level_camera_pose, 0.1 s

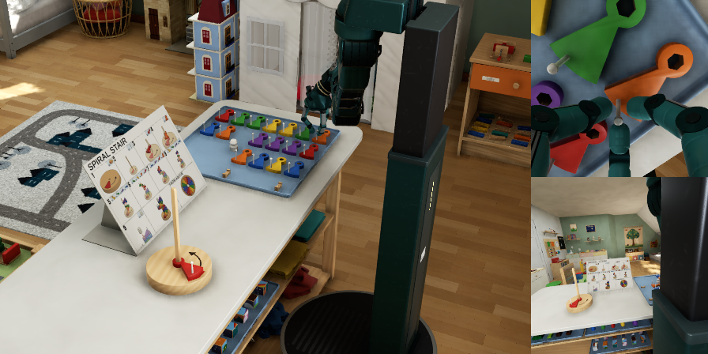R 196 1273 2406, 0 100 0, 98 0 -18, 16, tips 0 -16 152, 14 8 152, -14 8 152. Base. Camera 1327, 0 52 85, 100 -1 0
R549818852500600500598500482016t500500500i500500500m500500500 B500500500

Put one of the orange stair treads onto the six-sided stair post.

R549820852500600500598500482009t500504500i496498500m504498500
